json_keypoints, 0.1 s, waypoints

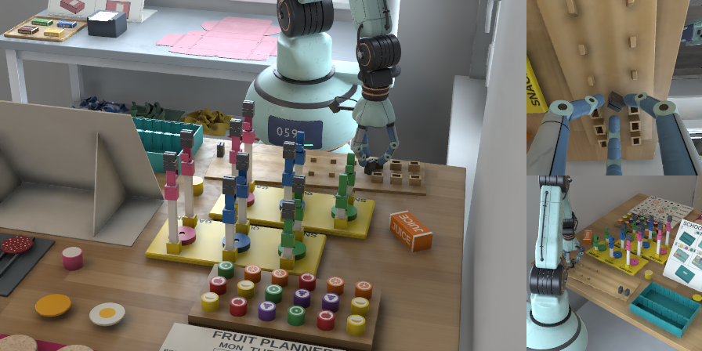R 317 221 49, 0 1 -100, -84 55 0, 33, tips 0 -25 146, 21 13 146, -21 12 147. Base. Camera 1990 338 862, -87 -19 -46, -22 98 1
{"arm": {"points": [317.0, 220.1, 168.6, 339.2, 206.3, 48.5, 294.7, 235.2, 48.7], "thumb": [0.0, -24.6, 146.4], "index": [21.5, 12.6, 146.5], "middle": [-21.1, 12.0, 146.6]}, "base": [0.0, 0.0, 0.000]}

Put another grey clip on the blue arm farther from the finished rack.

{"arm": {"points": [316.3, 219.0, 160.6, 339.5, 204.7, 40.6, 294.1, 234.8, 40.6], "thumb": [0.0, -24.0, 146.3], "index": [22.2, 13.2, 146.5], "middle": [-21.2, 12.0, 146.6]}, "base": [-0.4, 0.3, 0.000]}
